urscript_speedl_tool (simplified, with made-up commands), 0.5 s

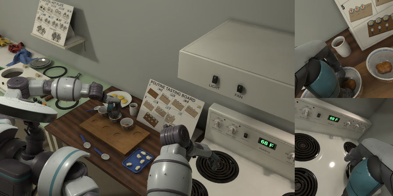R 200 921 784, 0 100 -1, 97 0 25, 119, tips 21 -14 152, 30 130 154, 6 130 155. L -227 1167 1450, 1 100 -7, -62 -5 -78, 18, tips 22 -32 153, 23 -85 154, 9 -54 89. Camera 1248, 0 58 81, 100 1 0

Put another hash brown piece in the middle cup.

right: speedl(in_tool([0.000, 0.000, 0.000, 0.00, 0.00, 0.00]), a=5)
right: rq_move(0)
right: set_thumb([0.000, 0.000, 0.000])
right: set_index([0.000, 0.000, 0.000])
right: set_middle([0.000, 0.000, 0.000])
left: speedl(in_tool([0.003, 0.002, -0.049, 0.01, -0.02, 0.00]), a=5)
left: rq_move(222)
left: set_thumb([0.000, -0.010, -0.001])
left: set_index([0.000, 0.006, 0.000])
left: set_middle([0.000, 0.000, -0.002])
